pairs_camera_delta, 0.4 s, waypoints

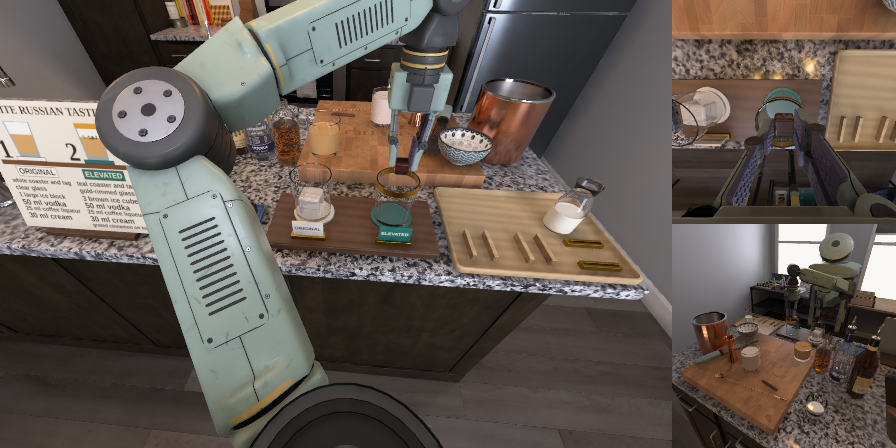R 126 -127 502, 0 71 71, 100 6 -6, 25. Base. Head 5 45. Camera 427, 0 -71 -71

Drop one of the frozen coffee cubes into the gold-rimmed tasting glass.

position x=+3 y=+15 z=+16 rotation rx=+0.0 ry=+0.5 rz=-0.1 grip=-9 | base forward=+0 left=+0 turn_left=+0.0
